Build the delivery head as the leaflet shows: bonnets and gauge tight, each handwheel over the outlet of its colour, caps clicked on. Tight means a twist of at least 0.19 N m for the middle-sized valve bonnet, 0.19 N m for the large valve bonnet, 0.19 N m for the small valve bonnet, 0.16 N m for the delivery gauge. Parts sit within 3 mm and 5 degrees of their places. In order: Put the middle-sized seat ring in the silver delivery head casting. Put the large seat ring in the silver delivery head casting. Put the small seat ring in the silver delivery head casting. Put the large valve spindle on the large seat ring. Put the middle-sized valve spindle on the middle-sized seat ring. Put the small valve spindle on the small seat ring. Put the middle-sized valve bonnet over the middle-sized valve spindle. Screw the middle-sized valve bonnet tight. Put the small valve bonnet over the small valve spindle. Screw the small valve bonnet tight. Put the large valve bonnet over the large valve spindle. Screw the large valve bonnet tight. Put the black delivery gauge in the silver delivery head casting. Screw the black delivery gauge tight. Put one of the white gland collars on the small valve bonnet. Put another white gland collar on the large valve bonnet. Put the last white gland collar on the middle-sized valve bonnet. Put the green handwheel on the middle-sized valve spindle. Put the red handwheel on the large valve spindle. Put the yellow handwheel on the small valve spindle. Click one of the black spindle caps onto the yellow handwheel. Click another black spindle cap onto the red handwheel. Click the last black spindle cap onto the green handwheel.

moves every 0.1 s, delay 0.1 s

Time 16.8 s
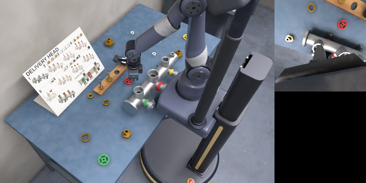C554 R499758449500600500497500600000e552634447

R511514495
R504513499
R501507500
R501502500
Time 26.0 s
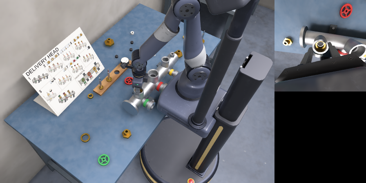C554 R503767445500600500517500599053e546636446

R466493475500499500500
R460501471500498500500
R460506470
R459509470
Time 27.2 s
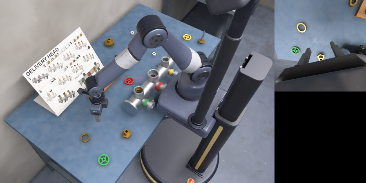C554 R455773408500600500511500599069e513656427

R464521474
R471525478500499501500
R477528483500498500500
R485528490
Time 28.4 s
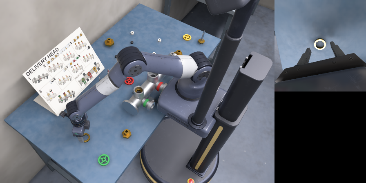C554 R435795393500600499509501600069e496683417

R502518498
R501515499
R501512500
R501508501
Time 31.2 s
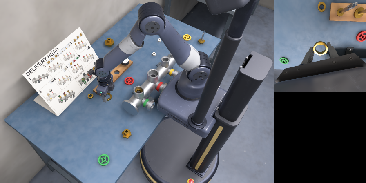C554 R464777442500600499529501596047e515653443

R540482533501506500500
R542482530500506499500
R544483527500506499500
R546483525500505500500
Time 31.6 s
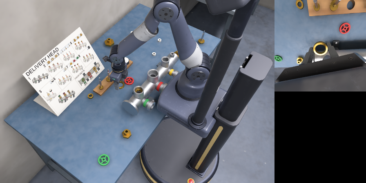C554 R481769456500600499538501592047e528643450

R547483522501505500500
R548484520501505499500
R549485519500505499500
R549487519500505499500
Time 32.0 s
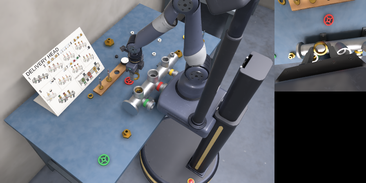C554 R504762466499600499546501589047e551634453

R546490518500504499500
R541494516500503500500
R532502513501502500500
R523509509501502499500
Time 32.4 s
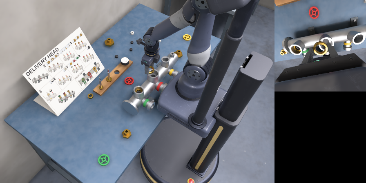C554 R520759473499600499550501587047e563632451

R513512506
R505511503
R500507501
hold
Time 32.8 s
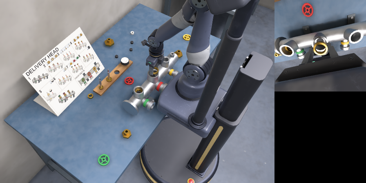C554 R525764475500600500551500586047e561632454

R500500500
hold
hold
R500501500
R500503500
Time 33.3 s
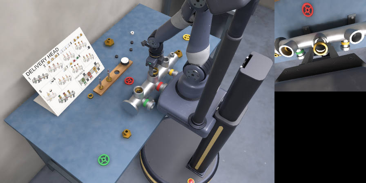C554 R524765475500600500551500586047e560632454

R500504499
R500505499
R500505500
R500504501
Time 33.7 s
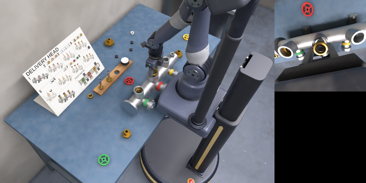C554 R524767474500600500551500586047e558633455

R500504501
R500504500
R501503500
R501502500
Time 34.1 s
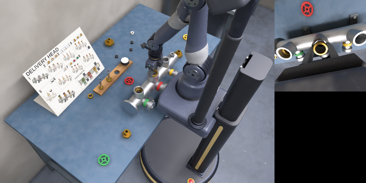C554 R524769475500600500551500586047e555634457

hold
hold
R500499500500500500500
hold
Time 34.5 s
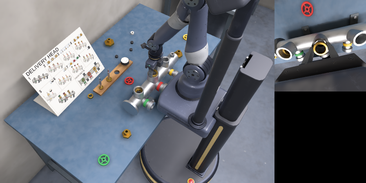C554 R524769475500600499551501586047e555634457

hold
hold
R501500501500500500514
hold
hold
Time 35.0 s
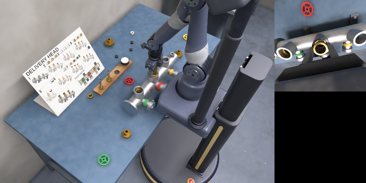C554 R524769475500600499551500586051e555634457

hold
hold
hold
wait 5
R496490499500498500500
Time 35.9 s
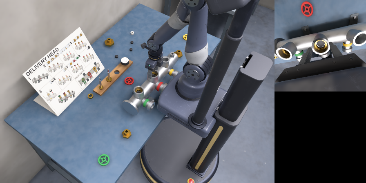C554 R524769475500600499551500586061e555634457

R489481498500496500492
R475482496500493500500
R460489494500490500500
R452496493500488500500
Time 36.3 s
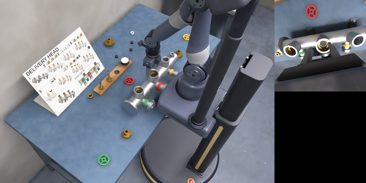C554 R519763474500600500546500589053e559633454

R450500492500487500500
R449503492500485501500
R449505492499484501500
R450505492499483500500
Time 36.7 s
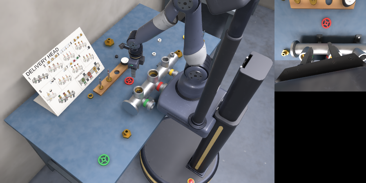C554 R497762470500600500528500596053e545636455

R451505492500483501500
R450506492500483501500
R451506492500483501500
R450507492500483501500
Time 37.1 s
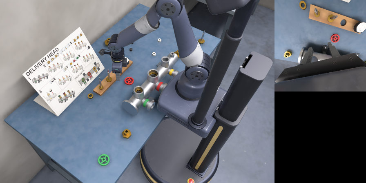C554 R472765465500600500499500600053e526645455

R451508493500483501500
R452512493500484500500
R455517493500485500500
R459525493500485501500
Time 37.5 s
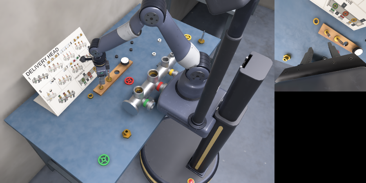C554 R453769462501600500477500597053e515653454

R464531494499486501500
R473534496499489501500
R483534498500491501500
R492531499500493501500
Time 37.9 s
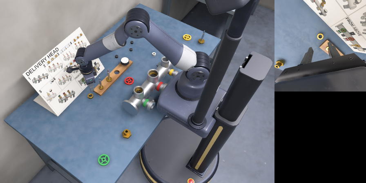C554 R437782459501600500457501591053e501668454

R497526499500496501500
R499519500
R501513500
R501506500
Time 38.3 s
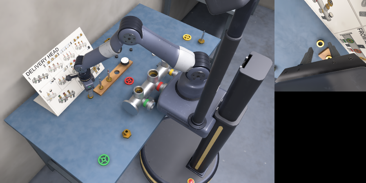C554 R434794459500600500451500587053e495676454

R501501500
hold
hold
R502499501
hold
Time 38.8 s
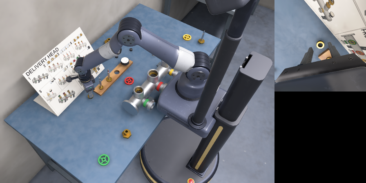C554 R434796459500600500451500587053e494678454

hold
R501499500
R502505500
R503515500
R503520501
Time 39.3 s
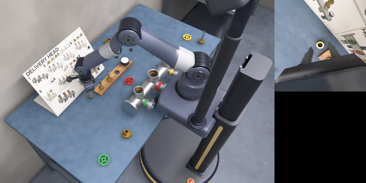C554 R434798459500600500451500587053e493679454

R502517501
R502510501
R501503500
R501500500
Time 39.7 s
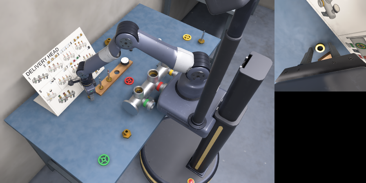C554 R435804459500600500451500587053e492683454

R501499500500500500460
R501499500500500500460
R501499500500500500460
R501499500500500500461
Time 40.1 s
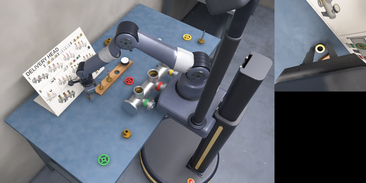C554 R435804459500600500451500587039e492683454

hold
hold
R501497500
R501486500500501500500
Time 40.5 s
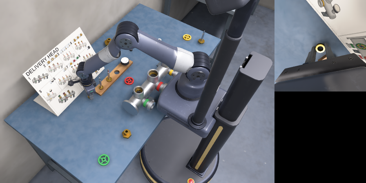C554 R435804459500600500451500587031e491683454

R502473500500502500500
R505461501500505501500
R510454502500507500500
R516451503500509500500
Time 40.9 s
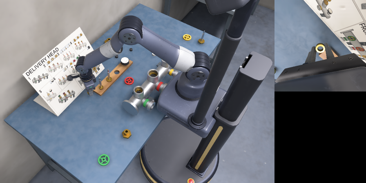C554 R436791459499600500456500590031e495676454

R522454504500510500500
R530459506500510500500
R538465507500511499500
R544474508500512499500
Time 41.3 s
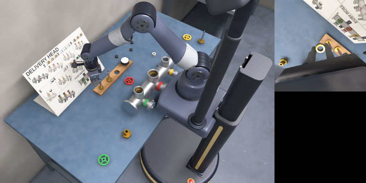C554 R446773461499600500470500595031e508659454

R548481508500512500500
R551486509500512500500
R552490510500513499500
R551493512500513499500
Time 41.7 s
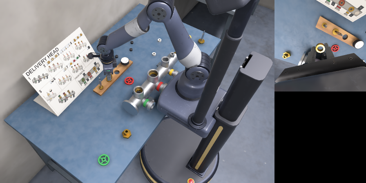C554 R467765465499600500488500599031e523647455

R550493514500513500500
R550493515500513500500
R550493516500513499500
R548493518500513499500
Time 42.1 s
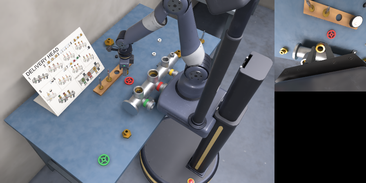C554 R489762471499600500508500600031e538639456

R548493520500513499500
R547493523500513500500
R547493524500512500500
R545493526500511499500
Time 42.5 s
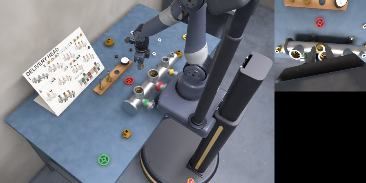C554 R512759482499600499530501595031e556633456

R544494527501511499500
R543496527501510499500
R543497527501509499500
R540500526500508499500
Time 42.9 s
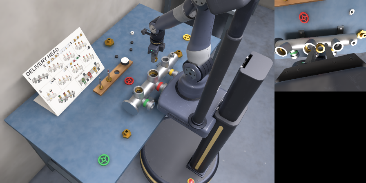C554 R528758492499600499543501590031e564632455

R534504523500507499500
R526510517501505499500
R518514512
R509514507500501500500
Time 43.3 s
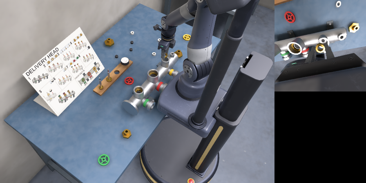C554 R542760501499600500551500586031e566632458

R503512503
hold
R500502500
hold
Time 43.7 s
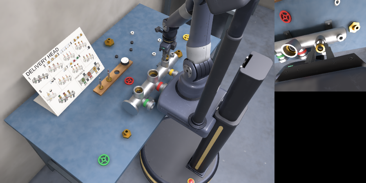C554 R543765502499600500552501586031e564633464

hold
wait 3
R499500500
hold
hold
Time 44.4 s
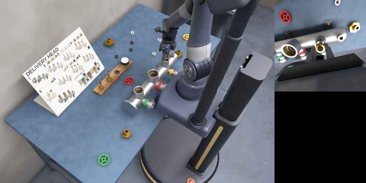C554 R543765502499600500552501586031e564633464

hold
R501501501
R501503501
R500504501
R500504501
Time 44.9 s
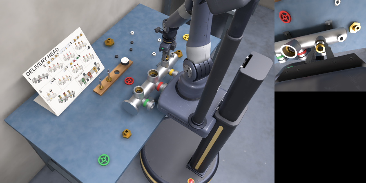C554 R543766502499600500552501586031e563634465

R500504500
R501504500
R501504500
R500504500
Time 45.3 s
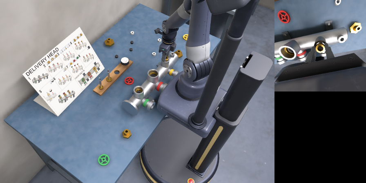C554 R543768502499600500552501586031e562634467

hold
R500501500
hold
hold
R500500500500500500514
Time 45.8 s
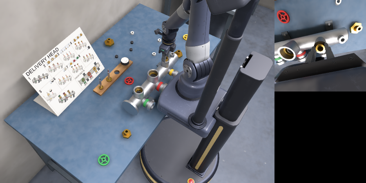C554 R543769502499600500552501586031e561635469

hold
hold
hold
hold
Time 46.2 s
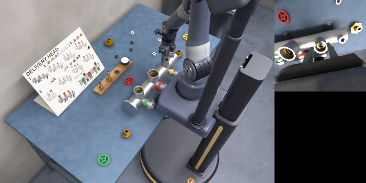C554 R543769502499600500552501586045e561635469

hold
R504489503
R509479508500500500493
R519480519500501500500
R528487530
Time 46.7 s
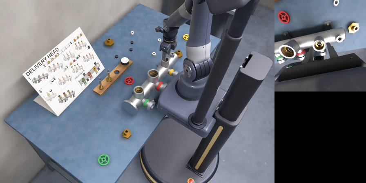C554 R545764504499600500551501586045e564633465

R533493536500502499500
R536498537
R536501538500502499500
R536502538
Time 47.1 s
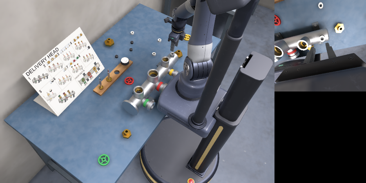C554 R558760518499600500553501585038e569634469

R536503538501502500500
R536504537501502500500
R536504538500502499500
R536504538500502499500
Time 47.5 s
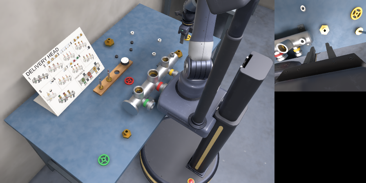C554 R574761535499600500556501583038e574638481

R535503538501503499500
R536503538
R536504538500502499500
R536505537500502500500
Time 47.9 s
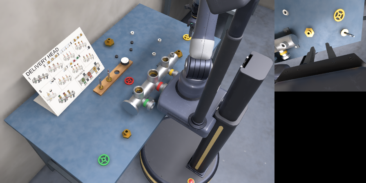C554 R589763552500600500559500581038e581644493

R535506537501502500500
R534507536501502499500
R531509533
R527511528500501500500
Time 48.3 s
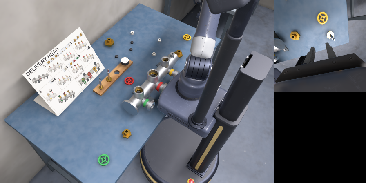C554 R605765568500600500561500579038e588654504

R520514521
R514517514501501499500
R506515507
R502512502
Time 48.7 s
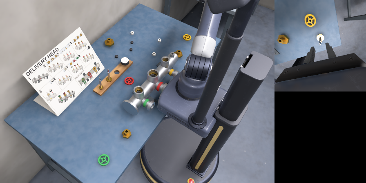C554 R614773578500600500562500578038e594664513

R500507499
R499502498500500500500
R499499499
hold
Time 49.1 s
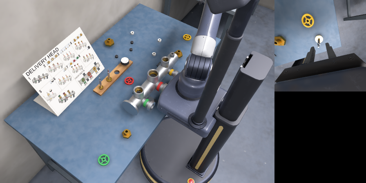C554 R615775578500600500562500578038e595665514

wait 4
R499499498
hold
hold
hold
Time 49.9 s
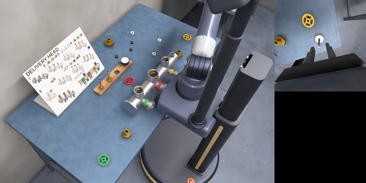C554 R614775578500600500562500578038e594665514

R499511496
R498523493
R498529494
R499528497
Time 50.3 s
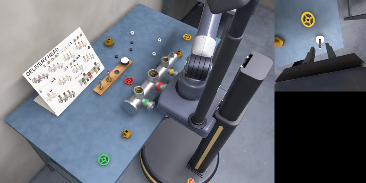C554 R614782577500600500562500578038e595667515

R500522499
R500514499
R499507499
hold
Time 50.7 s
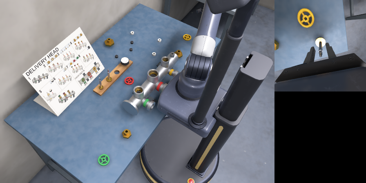C554 R614790576500600500562500578038e596672519

hold
R500499499500500500462
hold
hold
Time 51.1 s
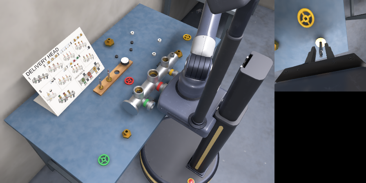C554 R614791576500600500562500578028e596672519

hold
hold
hold
R500497500
R500487500
